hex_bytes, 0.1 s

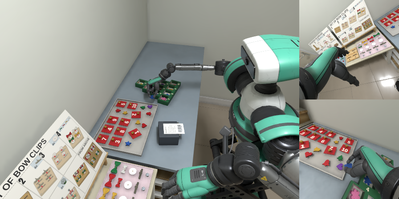R 10 839 1039, -9 90 -42, -98 0 21, 6, tips 15 30 124, 16 59 126, 6 44 67, -10 42 60, -21 41 55. L 103 567 267, 1 100 0, 100 -1 -9, 96, tips 15 12 123, 21 -106 124, 4 -106 125, -13 -107 122, -28 -104 102. Base. Camera 928, 0 64 77, 100 0 0

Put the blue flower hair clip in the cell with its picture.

6F380F7967BF80187EFFF800800800800800800800800800800800800800800800800800800800800800000800800800800800800800800800800800800800800800800800800
